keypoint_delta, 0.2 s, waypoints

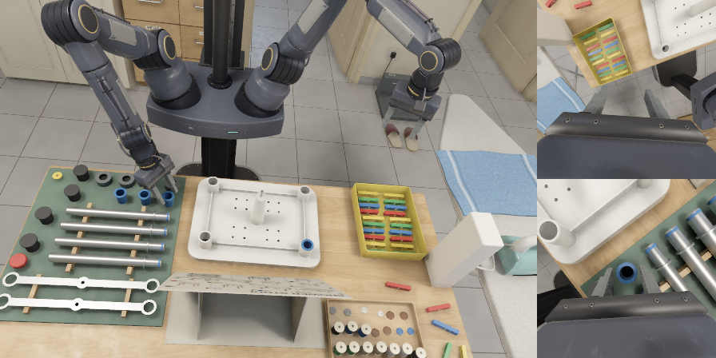R -188 1005 683, 35 91 -23, -54 0 -84, 47. L 437 680 727, 0 100 0, -90 0 44, 66. Base. Camera 1061, 10 79 61, 99 -13 0

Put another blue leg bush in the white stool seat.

R500501501485499474515499521 L500500500 B501499500
